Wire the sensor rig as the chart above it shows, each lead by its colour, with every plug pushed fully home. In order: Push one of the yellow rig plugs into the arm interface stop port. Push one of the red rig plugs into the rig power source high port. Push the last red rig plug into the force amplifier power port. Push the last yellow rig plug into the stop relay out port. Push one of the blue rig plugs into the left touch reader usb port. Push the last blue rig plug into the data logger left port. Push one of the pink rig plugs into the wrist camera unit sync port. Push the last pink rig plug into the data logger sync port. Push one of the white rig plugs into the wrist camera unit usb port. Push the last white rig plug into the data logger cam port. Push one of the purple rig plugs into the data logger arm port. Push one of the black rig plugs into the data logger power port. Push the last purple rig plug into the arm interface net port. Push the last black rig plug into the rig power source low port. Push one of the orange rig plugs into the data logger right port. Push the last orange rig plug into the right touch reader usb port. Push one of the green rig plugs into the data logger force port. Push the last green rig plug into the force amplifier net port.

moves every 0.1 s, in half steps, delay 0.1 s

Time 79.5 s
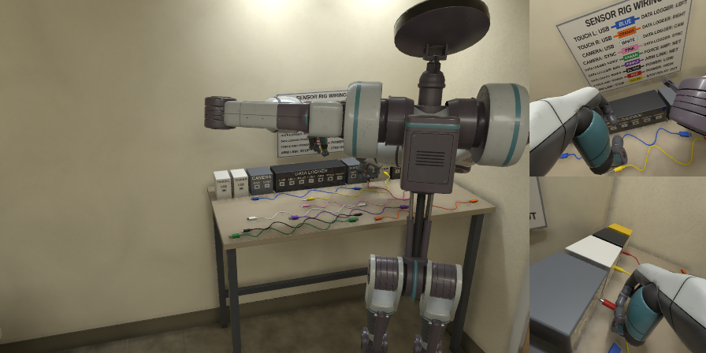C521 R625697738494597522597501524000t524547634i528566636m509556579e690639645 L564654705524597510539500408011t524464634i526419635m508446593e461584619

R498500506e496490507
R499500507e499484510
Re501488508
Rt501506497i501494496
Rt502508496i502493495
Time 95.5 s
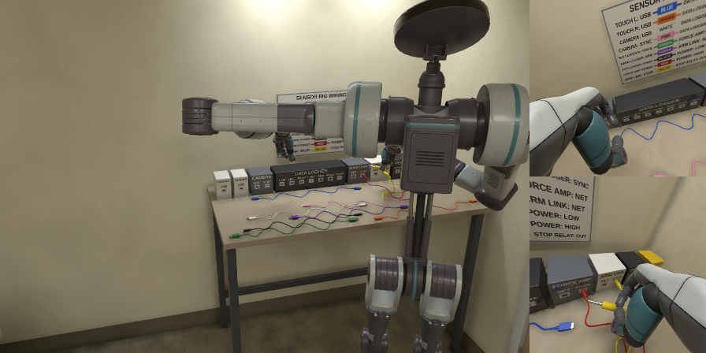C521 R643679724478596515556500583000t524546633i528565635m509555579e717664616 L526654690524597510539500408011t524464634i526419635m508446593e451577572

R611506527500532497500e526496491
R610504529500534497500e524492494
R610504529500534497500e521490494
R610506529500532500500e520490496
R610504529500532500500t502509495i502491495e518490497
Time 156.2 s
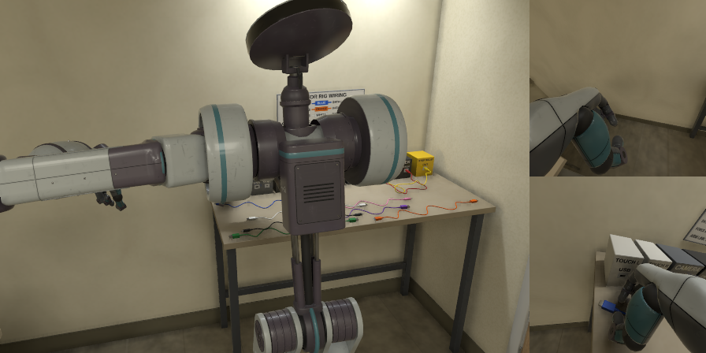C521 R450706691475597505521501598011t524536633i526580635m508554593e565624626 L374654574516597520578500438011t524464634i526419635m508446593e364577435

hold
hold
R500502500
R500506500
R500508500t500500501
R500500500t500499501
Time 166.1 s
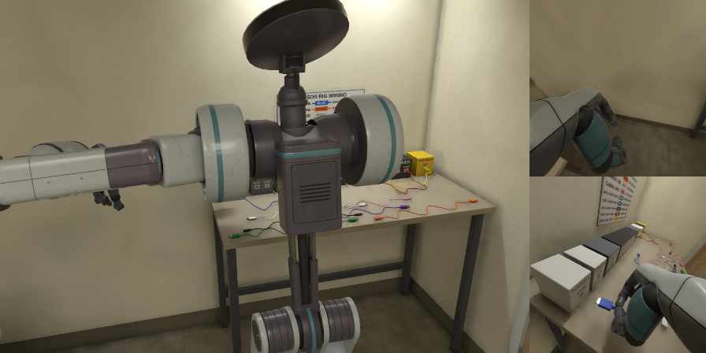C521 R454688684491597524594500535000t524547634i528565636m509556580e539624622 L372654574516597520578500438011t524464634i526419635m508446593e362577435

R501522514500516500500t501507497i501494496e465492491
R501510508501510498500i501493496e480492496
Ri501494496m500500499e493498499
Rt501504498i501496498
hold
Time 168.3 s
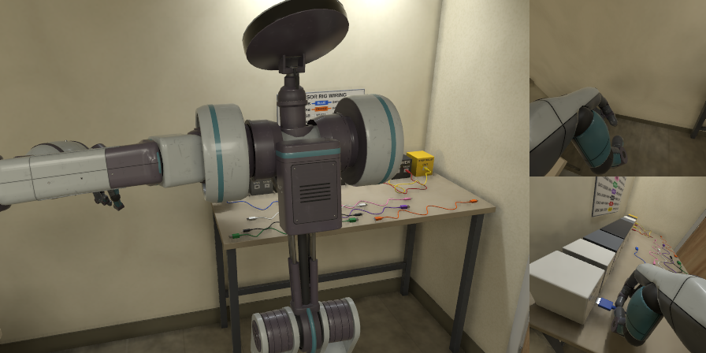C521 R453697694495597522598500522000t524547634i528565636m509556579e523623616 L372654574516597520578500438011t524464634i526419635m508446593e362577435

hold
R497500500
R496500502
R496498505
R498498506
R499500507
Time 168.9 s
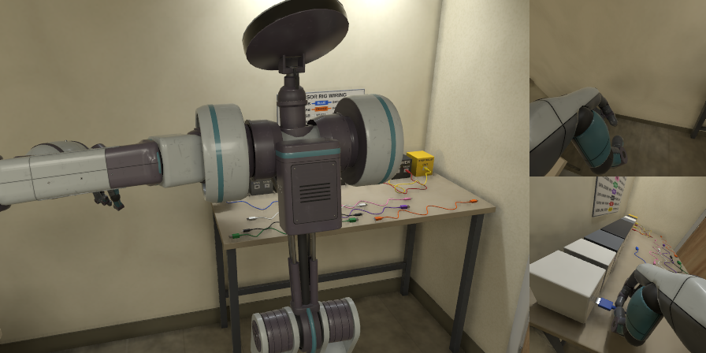C521 R452697695495597522598500522000t524547634i528565636m509556580e522623616 L372654574516597520578500438011t524464634i526419635m508446593e362577435

R499502507
R499500507i500495497
Rt502506497
Ri501494496m500500499
Rt502507497i502493496
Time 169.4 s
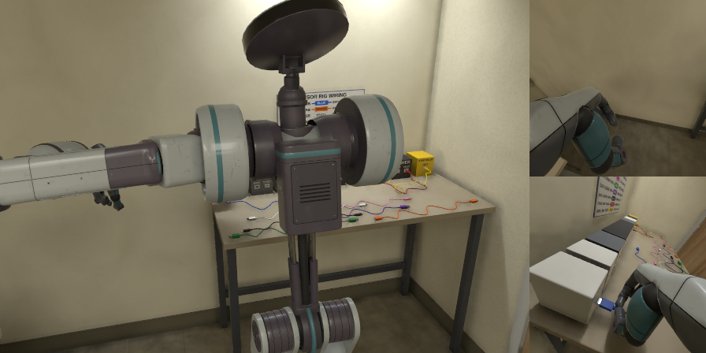C521 R452697696495597522598500522000t523547634i528565636m509556580e520622615 L372654574516597520578500438011t524464634i526419635m508446593e362577435

Rt502508496i502492495
Rt502509496
hold
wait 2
R500500500
R503500497
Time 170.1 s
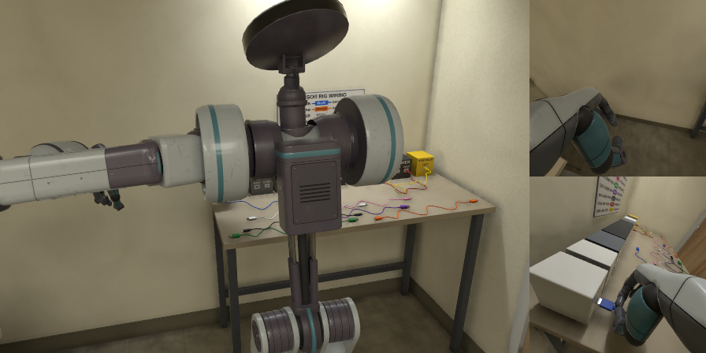C521 R452697696495597522598500522000t523547634i528566636m509556579e520622615 L372654574516597520578500438011t524464634i526419635m508446593e362577435

R502500494t502507496i501492495
R502502494t501505498i500495497m500500499
Rt501504498m499500500
Rm500500501
Ri501496497
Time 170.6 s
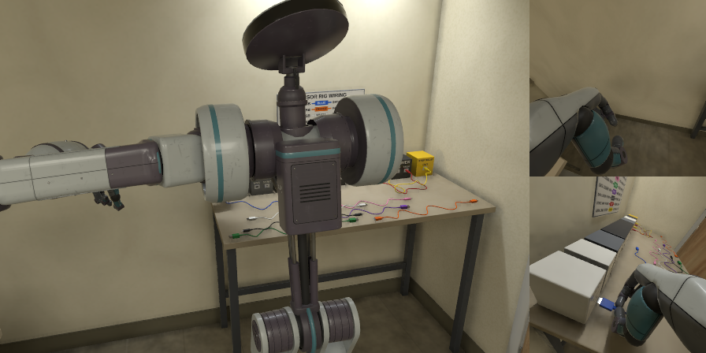C521 R452697695495597522598500522000t523547634i528566636m509556579e522623616 L372654574516597520578500438011t524464634i526419635m508446593e362577435

hold
hold
hold
hold
hold
R498498499496500505500
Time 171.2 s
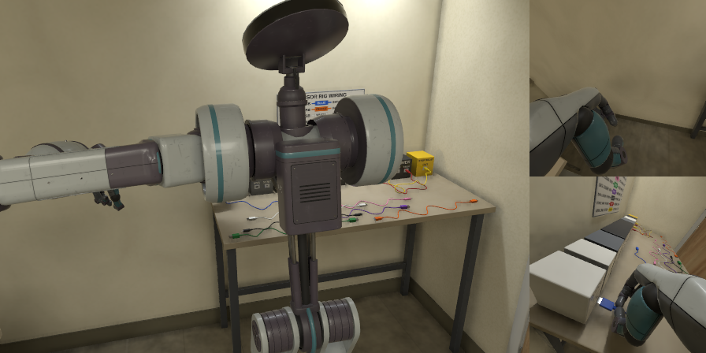C521 R452697695495597522598500522000t524547634i528566636m509556580e522623616 L372654574516597520578500438011t524464634i526419635m508446593e362577435

R498496499493500508500
R499496502495500509500
R499498502496500507500
R500500503496500505500
R499500504
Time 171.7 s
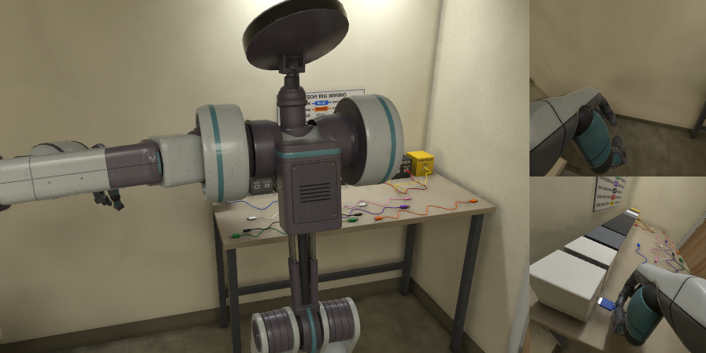C521 R452696695490598518597506522000t524547634i528566636m509556580e524623617 L372654574516597520578500438011t524464634i526419635m508446593e362577435

R499500504
R499500504
R498500506
R498498506
R498498506t502505498m500500501
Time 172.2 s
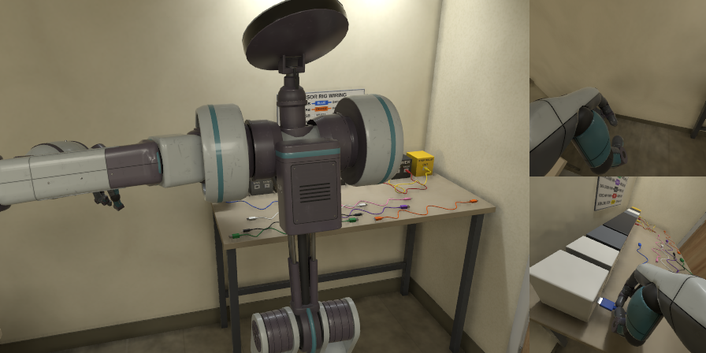C521 R451697696489598517597507522000t523547634i528566636m509556580e523622617 L372654574516597520578500438011t524464634i526419635m508446593e362577435

R499500504t502506497i501494497m499500500
Rm500500499
R500502503t502507496i501493496
Rt502508496i502492496
Rt502509495i502491495
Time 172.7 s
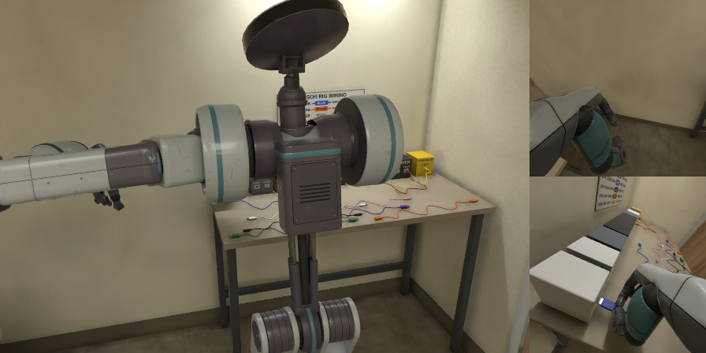C521 R451696696489598517597507522000t523547634i528566636m509556579e522622616 L372654574516597520578500438011t524464634i526419635m508446593e362577435

hold
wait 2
R500500500
R501500496
R501502493
Rt502507497i501494497m500500499
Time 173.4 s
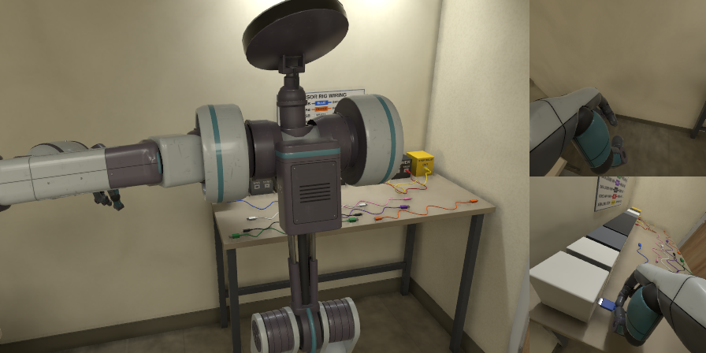C521 R452696696489598517597507522000t523547634i528566636m509556579e523622617 L372654574516597520578500438011t524464634i526419635m508446593e362577435

R500500497t501505498i500496498
Rm500500501
hold
hold
hold
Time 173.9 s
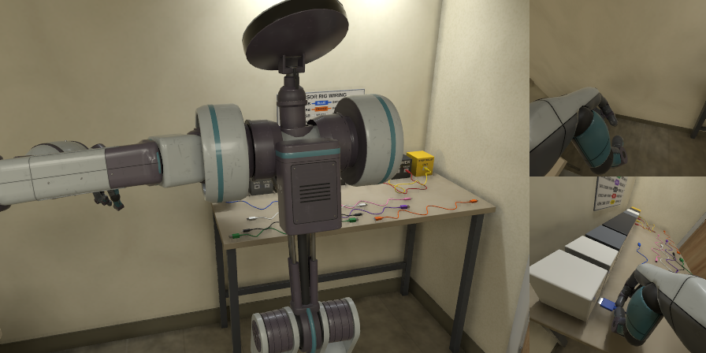C521 R452697695489598517597507522000t524547634i528566636m509556579e524623617 L372654574516597520578500438011t524464634i526419635m508446593e362577435

hold
hold
R503502500500500503500
R504504501
R505504504
R502500504499500502500
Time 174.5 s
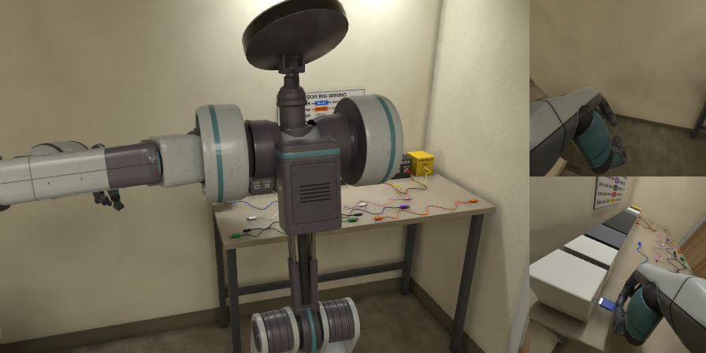C521 R452697695488598517597508522000t524547634i528566636m509556580e525623617 L372654574516597520578500438011t524464634i526419635m508446593e362577435

R499498504
R499500504
R498500506
R499500507
hold
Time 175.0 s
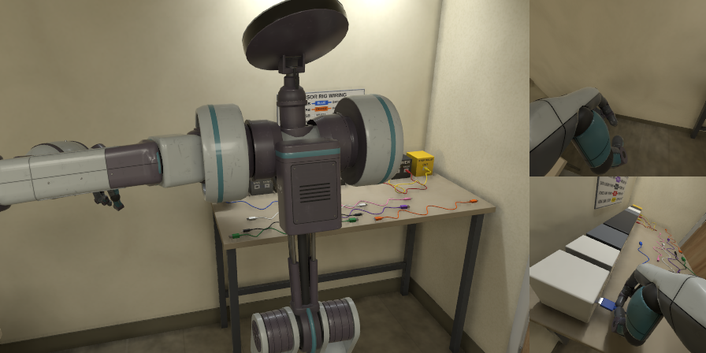C521 R452697696487598517597509522000t523547634i527566636m509556580e524623617 L372654574516597520578500438011t524464634i526419635m508446593e362577435

Rt502505497i501495497m500500501
Rt502506497i501494497m499500500
Rt502507496m500500499
Rt502508496i502493496
Rt502509495i502492495
R500500503
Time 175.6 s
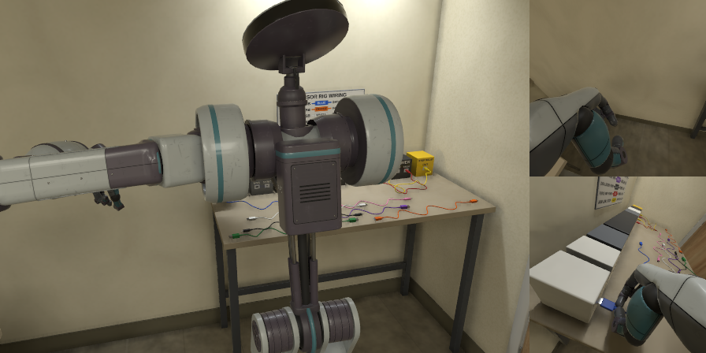C521 R452697697487598517597509522000t523547634i528566636m509556579e524623617 L372654574516597520578500438011t524464634i526419635m508446593e362577435

hold
hold
R497498503
R497496503
R496496507
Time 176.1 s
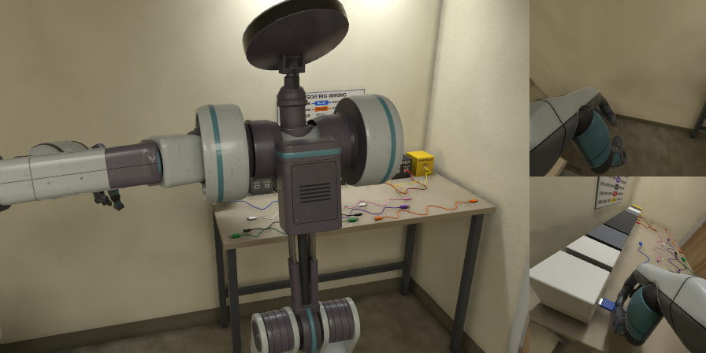C521 R452697697487598517597509522000t524547634i528566636m509556579e524623617 L372654574516597520578500438011t524464634i526419635m508446593e362577435

R497498510
R497498513
R497500513
R497502516
R497502516
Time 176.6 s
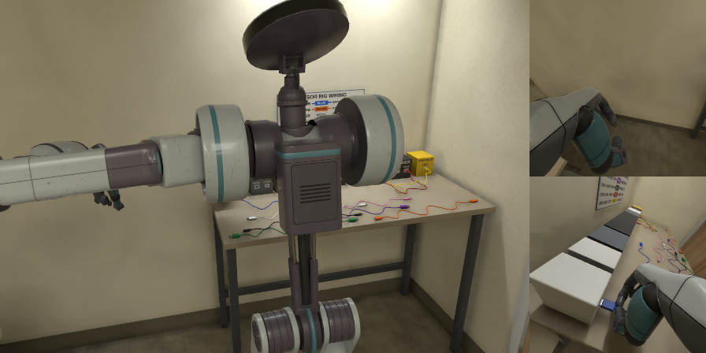C521 R452696698487598517597509522000t523548633i528567637m509556579e522622616 L372653574516597520578500438011t524464634i526419635m508446593e362577435

R497500513
hold
hold
R500502506t502506497i501492495m500500501
R500502503t502499498i500501497m500499506e500492500
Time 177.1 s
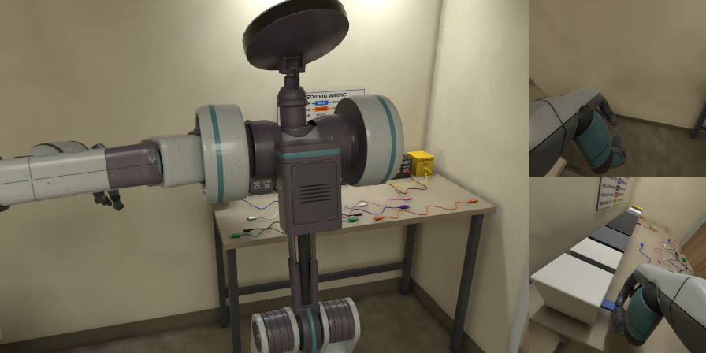C521 R451696699487598517597509522000t523548633i528567637m509556579e520621616 L372653574516597520578500438011t524464634i526419635m508446593e362577435

R500502500t501491501i498510498m500500507e502494501
R500500497t501489500i498513499m500498510
Rt500490501i498513501m499500509
R503500497i499506501
hold
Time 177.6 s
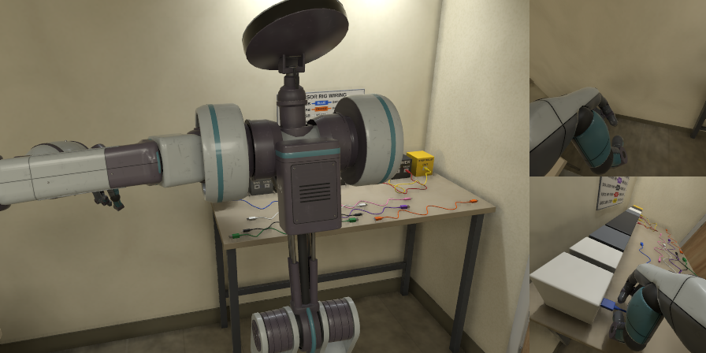C521 R451697698487598517597509522009t524537633i526580635m509554591e521621616 L372654574516597520578500438011t524464634i526419635m508446593e361577435

Ri500499500m500500501 L503500503
R498496499 L521504518500502500500
R497488500 L541508538500504500500
R501474498e512482513 L561512558500506500500
R508464494e530474523 L572514570500508500500
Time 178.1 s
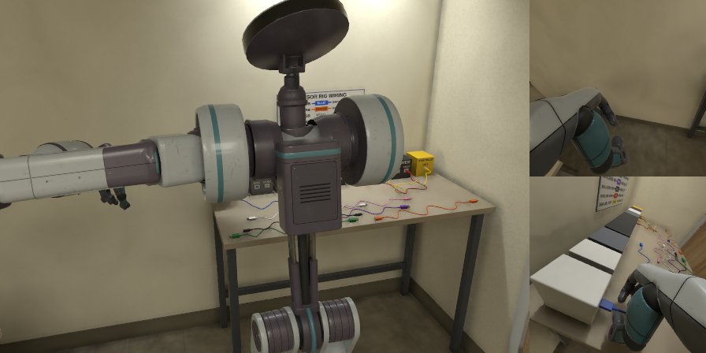C521 R451695698487598517597509522011t524536633i526580635m508554593e522620617 L377655579517597520577500437011t524464634i526419635m508446593e359577440

R525456477500498500500e568480535 L582514576500510500500
R547458458500496500500e601496539 L585516576500510500500
R570464444500494500500e625506539 L588516576500508500500
R586472440498494499500e631510531 L587514577500508500500
R596482443500492497500e629510522 L587514577500508500500
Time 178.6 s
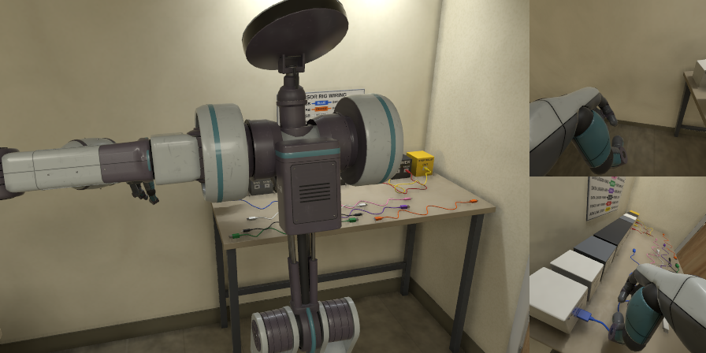C521 R462685689487597519597508525011t524536633i526580635m508554593e542618625 L398659598518597518572499431011t524464634i526419635m508446593e350583468

R600490449500492497500e626510513 L584514577502510501500
R601492453500492497500e624506506 L582514576502510501500
R604494455500492497500e621502501 L582516576500508500500
R604492455500490497500e617498495 L585516576500508500500
R604492455500490497500e615496489 L585516576500510500500
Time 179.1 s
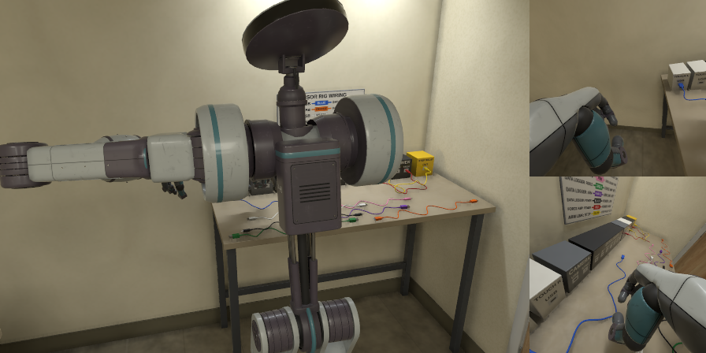C521 R488682676488597520595505532011t524536633i526580635m508554593e575620628 L420663618520597517567500425011t524464634i526419635m508446593e349589501

R604496453500492497500e614496484 L585516576500510500500
R601496450500492497500e612494480 L584514575502508501500
R601498447500492497500e609492475 L584516575502508501500
R599498446500492497500e608490469 L582516576500508500500
R601496444501492498500e608488464 L584514577501508498500
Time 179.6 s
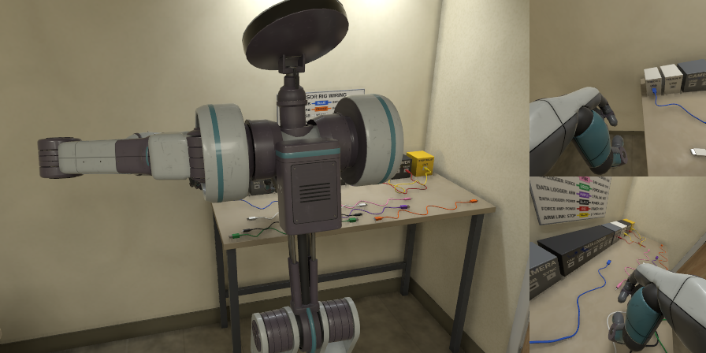C521 R514680664488597521592503540011t524536633i526580635m508554593e604618624 L441667637520597515560500420011t524464634i526419635m508446593e356595532

R601498444501492498500e606486459 L585516576503510500500
R599498446501492498500e604484455 L584516575503510500500
R598498444500492497500e601480450 L584516575500508500500
R593496448500492497500e595478447 L584516575500508500500
R586496452501492498500e588476447 L584514575502508501500
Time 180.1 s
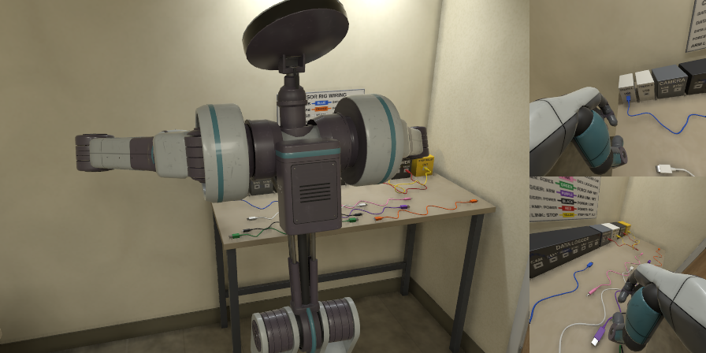C521 R539680650487597522588501547011t524536633i526580635m508554593e631614613 L463671657522597513554499416011t524464634i526419635m508446593e371600558

R575498459500494500500 L582516576503508500500
R560496467500496500500 L582516576503508500500e572514573
R533494483 L582516576503510500500e575510570
R511498494 L581514575503510500500e577510567
R500502500498500499500 L578518572501508498500e577514558
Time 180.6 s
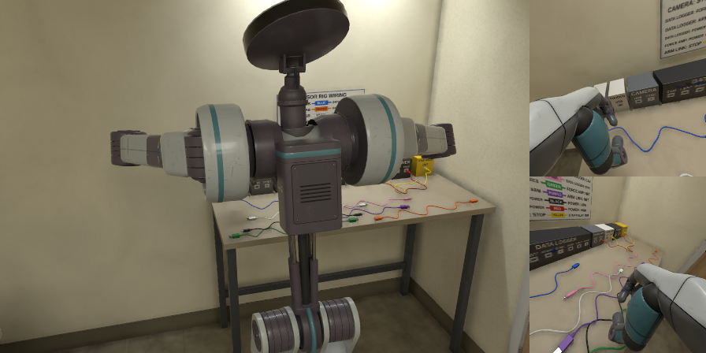C521 R554678642486596523586500550011t524536633i526580635m508554593e649610601 L485675676523597512546500411011t524464634i526419635m508446593e390603578

L570514568501506498500e575512551
L561508558503506500500e565508540
L550510543502506501500e552508532
L529506525
hold
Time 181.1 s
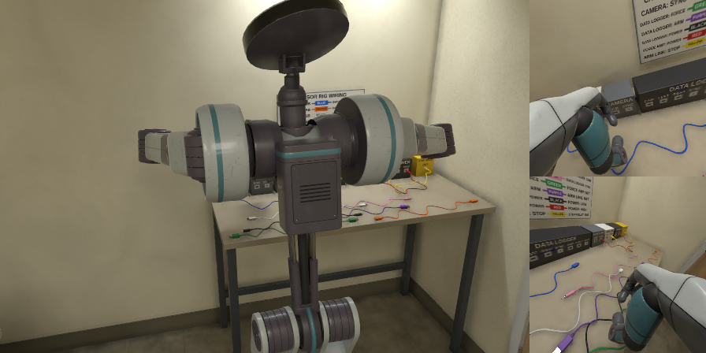C521 R554679642487597522586500550011t524536633i526580635m508554593e648610601 L502679691523597510541499409011t524464634i526419635m508446593e408605591

hold
hold
hold
hold
B500499500
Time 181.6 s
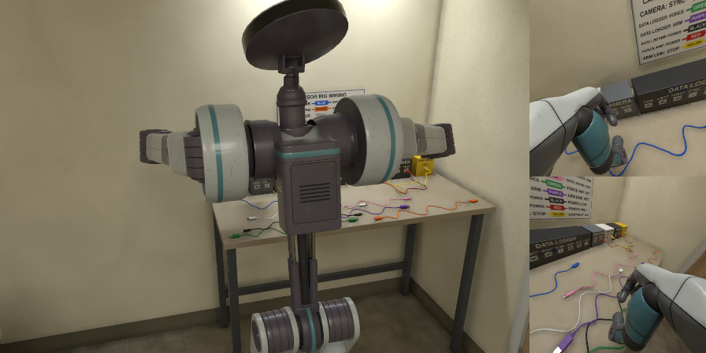C521 R554679642487597522586500550011t524536633i526580635m508554593e649610601 L502678692523597510541500409011t524464634i526419635m508446593e409606592

B500495500
B500490500
B500484500
B500479500
B500474500
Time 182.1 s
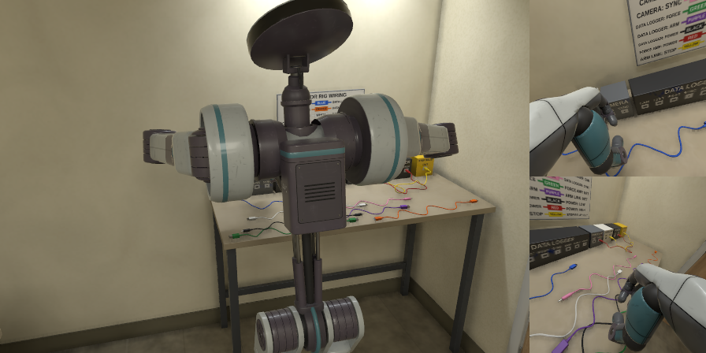C521 R558678643487597523586500550011t524536633i526580635m508554593e652610602 L506678693524597511541500409011t524464634i526419635m508446593e412606593

B500470501
B500467501
B500464501
B500462500
B500462500
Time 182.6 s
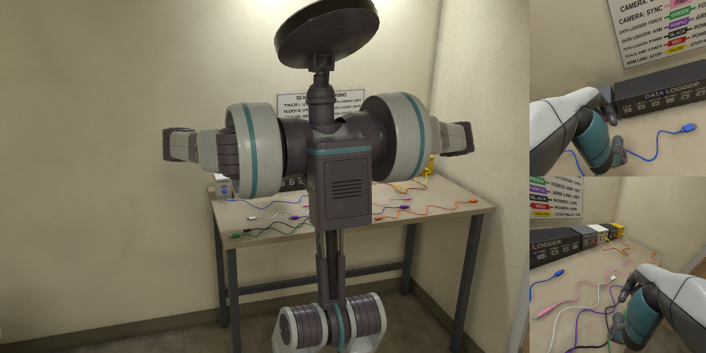C521 R574679647487597522586500551011t524536633i526580635m508554593e667610606 L522678696523597511541500409011t524464634i526419635m508446593e427606596

B500462500
B500462501
B500464501
B500467501
B500470500
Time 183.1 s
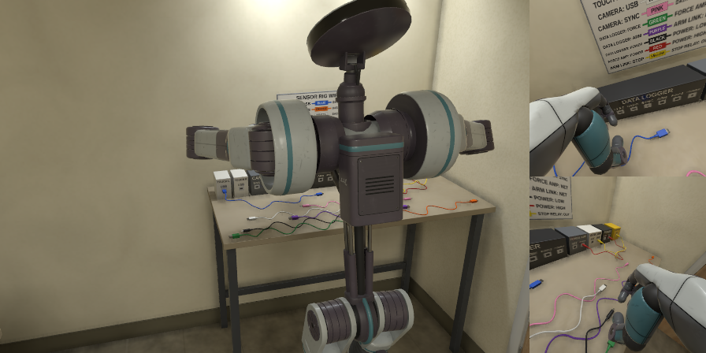C521 R593679652486597522586500551011t524536633i526580635m508554593e686610611 L541678701523597511542500409011t524464634i526419635m508446593e446606600

B499473500
B499478500
B500483500
B500488500
hold
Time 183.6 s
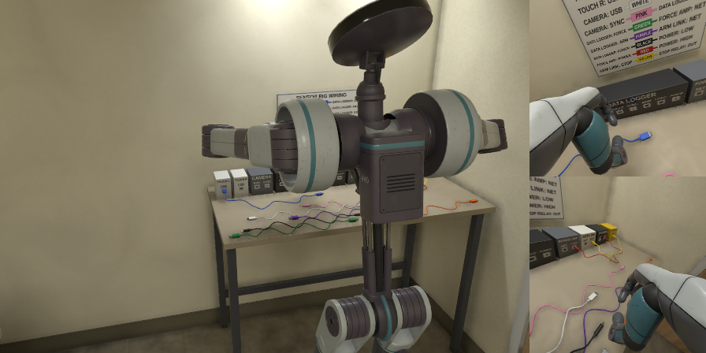C521 R605679654486596522586500551011t524536633i526580635m508554593e699610614 L553678703523597511542500409011t524464634i526419635m508446593e459606603

hold
hold
hold
hold
hold
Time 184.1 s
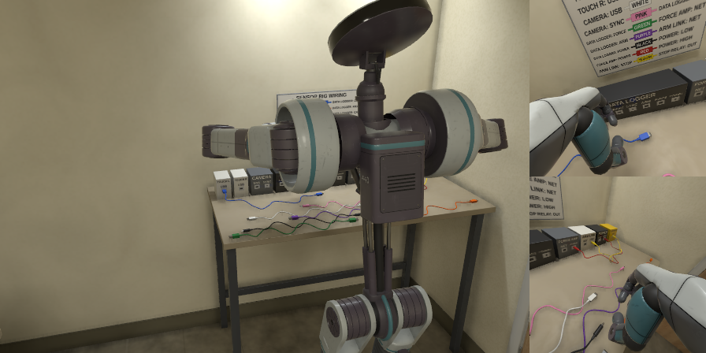C521 R605678654487597522586500551011t524536633i526580635m508554593e700610614 L552678703523597511542500409011t524464634i526419635m508446593e460606603

hold
hold
hold
L499504502
L499528507
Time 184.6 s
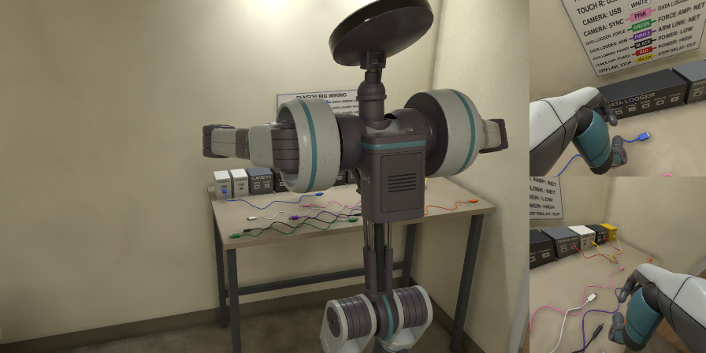C521 R605679654487597522586500551011t524536633i526580635m508554593e700610614 L553678703523597511542500409011t524464634i526419635m508446593e460606603

L501554514
L503574518e521536503
L501574520e524534502
L500562518e520532501
L500550513e516528500
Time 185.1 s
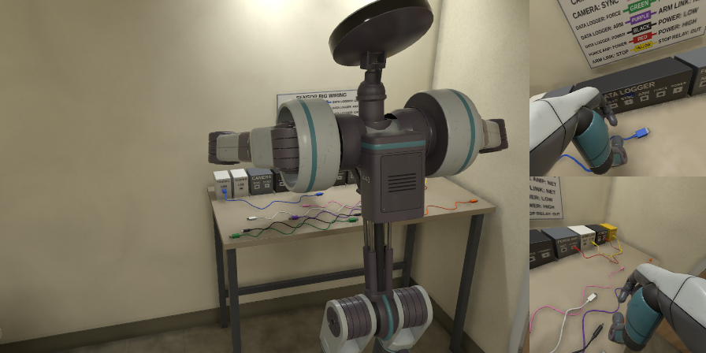C521 R605679655487597522586500551011t524536633i526580635m508554593e700610614 L553693708523597510542499409011t524464634i526419635m508446593e465612604

L500528506e508516499
hold
L500498500
hold
hold
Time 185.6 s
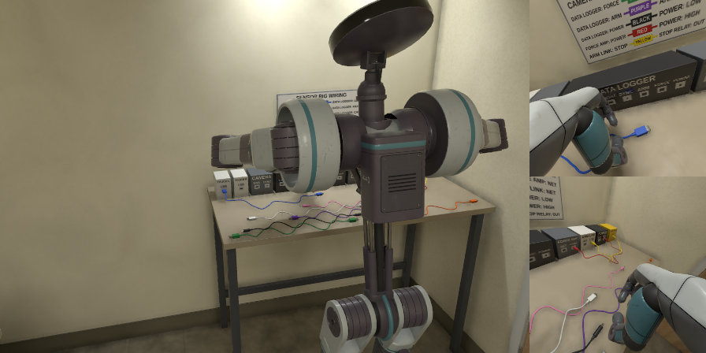C521 R605679654487597522586500551011t524536633i526580635m508554593e700610614 L553698709523597510542500409011t524464634i526419635m508446593e467616604

hold
hold
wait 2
L513512506500504500500
L527524515500506500500
L534536516500506500500
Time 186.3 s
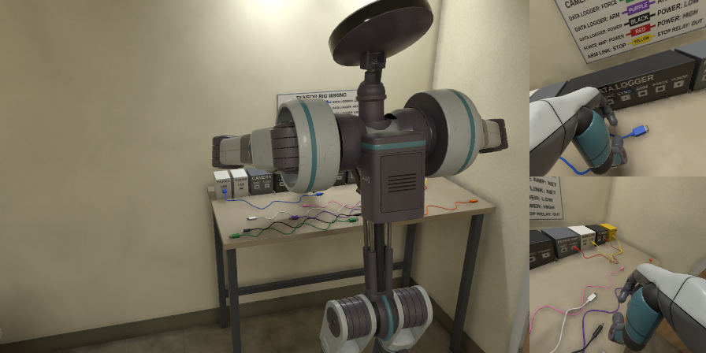C521 R605678654487597522586500551011t524536633i526580635m508554593e700610614 L555700709524597510540500408011t524464634i526419635m508446593e468617604

L531538516501506498500
L519536509e525514505
L506528502e514510502
L499512502502500501500
hold
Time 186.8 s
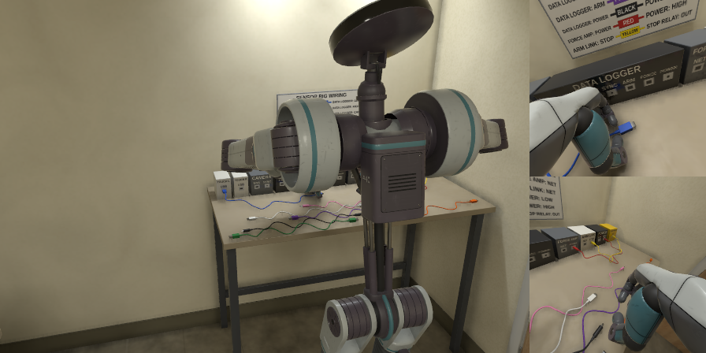C521 R605678655487596522586500551011t524536633i526580635m508554593e700610614 L560708712524597509537500407011t524464634i526419635m508446593e475621606

hold
hold
Lt499500500i500502500
L502500501t500496500i501505500
hold
Li501505500
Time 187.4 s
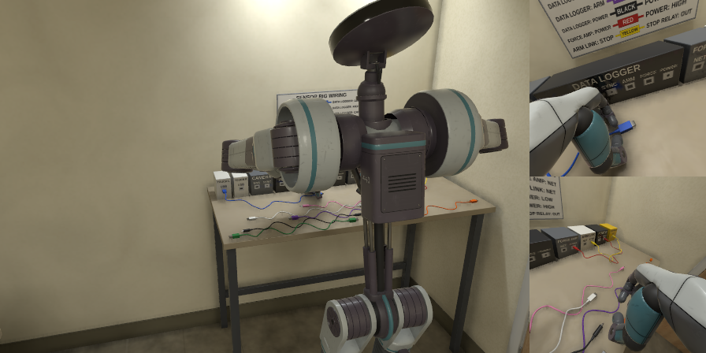C521 R605679654487597522586500551011t524536633i526580635m508554593e700610614 L560708712524597510537500407007t524462633i526422635m508446593e476621606

Lt500498500i500505500
Lt499498500i500505500
Lt499497500i500505500
Lt500497500i501505500
Lt500500499i500501499
